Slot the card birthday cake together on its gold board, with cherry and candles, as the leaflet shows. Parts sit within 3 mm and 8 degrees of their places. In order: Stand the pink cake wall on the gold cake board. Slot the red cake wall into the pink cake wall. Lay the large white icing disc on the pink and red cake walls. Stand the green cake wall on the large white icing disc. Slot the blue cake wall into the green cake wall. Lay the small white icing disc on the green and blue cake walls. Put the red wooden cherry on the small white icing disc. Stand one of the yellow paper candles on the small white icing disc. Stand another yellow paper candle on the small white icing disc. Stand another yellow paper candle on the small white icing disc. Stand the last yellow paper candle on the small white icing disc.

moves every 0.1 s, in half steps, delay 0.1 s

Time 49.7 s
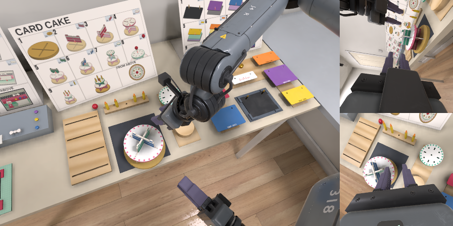C559 R498632327455584531557500582040e570548363 L513631275428501570500600499020e550605155

R544542597501528498539
R540546589500526500500
R534550576500522500500
R527548556500516500500
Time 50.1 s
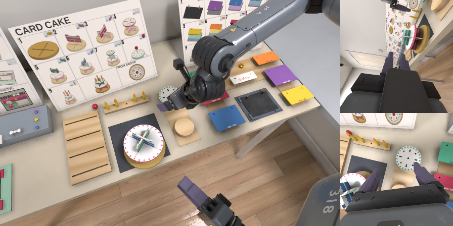C559 R507642348463584540573500568094e588552365 L513631275428501570500600499020e550605155

R514536533500508500500
R506522513500504500500
hold
hold
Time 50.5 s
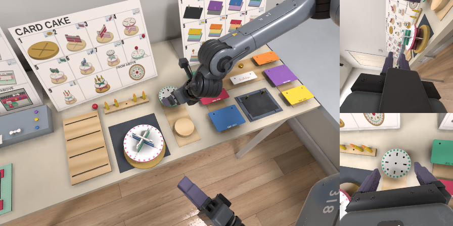C559 R511649357467584542579500562094e592555364 L513631275428501570500600499020e550605155

R500500500
hold
R501508498
R502526494
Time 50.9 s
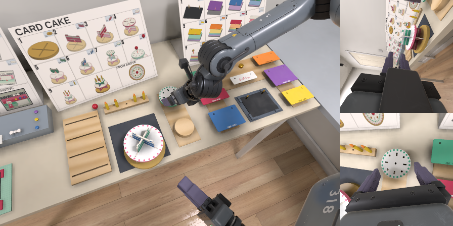C559 R511650357467584543579500561094e593555364 L513631275428501570500600499020e550605155

R502534494
R501528498
R497522501
R497518503
